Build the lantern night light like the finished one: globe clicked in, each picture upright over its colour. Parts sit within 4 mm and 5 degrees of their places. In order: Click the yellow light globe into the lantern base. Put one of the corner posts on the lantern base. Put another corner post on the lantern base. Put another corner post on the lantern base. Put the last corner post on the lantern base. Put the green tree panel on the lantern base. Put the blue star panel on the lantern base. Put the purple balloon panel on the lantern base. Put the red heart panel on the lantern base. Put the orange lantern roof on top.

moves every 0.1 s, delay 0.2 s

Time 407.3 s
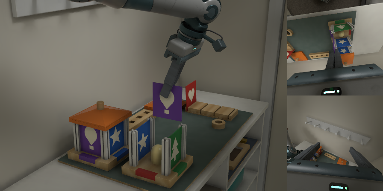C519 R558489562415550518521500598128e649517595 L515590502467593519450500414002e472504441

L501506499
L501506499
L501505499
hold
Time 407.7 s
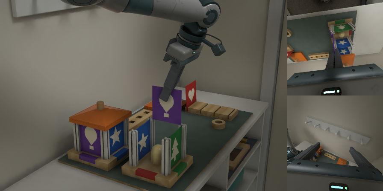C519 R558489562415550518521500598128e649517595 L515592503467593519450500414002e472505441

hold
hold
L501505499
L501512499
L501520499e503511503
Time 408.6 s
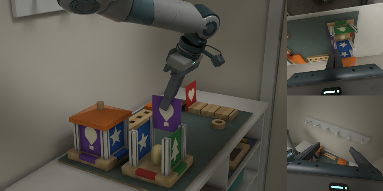C519 R558489561415550518521500598128e649517595 L515600502467593519449500414002e473510442

L501528500
L501525500
L501522499
L501515499
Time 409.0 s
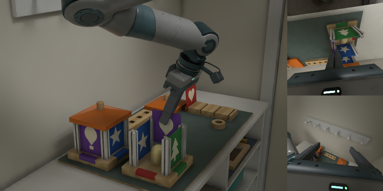C519 R558489561415550518521500598128e649517595 L515612503467593519450500414002e475517442

L501508499
L501502500
hold
hold
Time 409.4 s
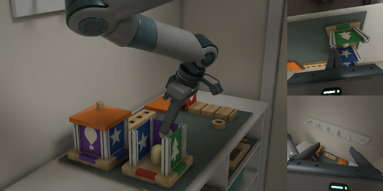C519 R558489561415550518521500598128e649517595 L515617502467592519450500414002e476520442

hold
L501499500
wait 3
L501499499500500500528
hold
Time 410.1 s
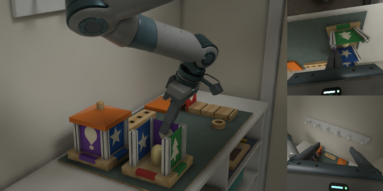C519 R558489562415550518521500598128e649517595 L515617503467593519450500414002e476520442

hold
hold
hold
hold
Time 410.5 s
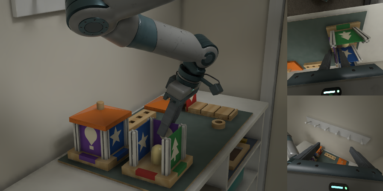C519 R558489562415550518521500598128e649517595 L515617502467593519450500414030e476520442

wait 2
L502497499
L504491498
L507481496
L512469494
L515461499500502500500e497484508
L518459512501507500500e499480519
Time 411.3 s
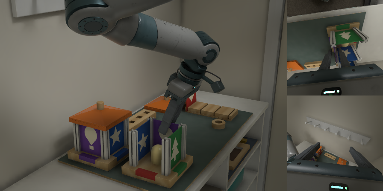C519 R558489562415550518521500598128e649517595 L516615502467593519450500414030e476519442

L518463528501512500500e499476527
L517471539501517500500
L514478546500520500500
L513484548500522500500
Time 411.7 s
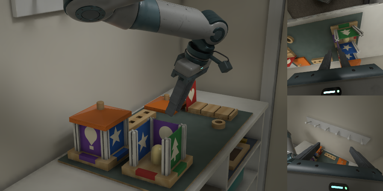C519 R558489561415550518521500598128e649517595 L522599507469592523441501419030e475511450

L512488549501523499500
L512491549501523499500e504482523
L511493549501522499500e505481524
L511495549501522499500
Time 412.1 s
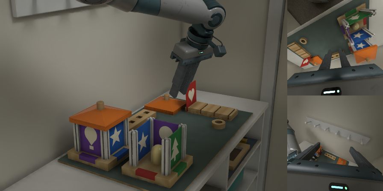C519 R558489562415550518521500598128e649517595 L527594525478592531421501439030e476504459

L511496550501522499500
L510497550501523499500
L510498549501523499500
L510500549501522498500e511489525
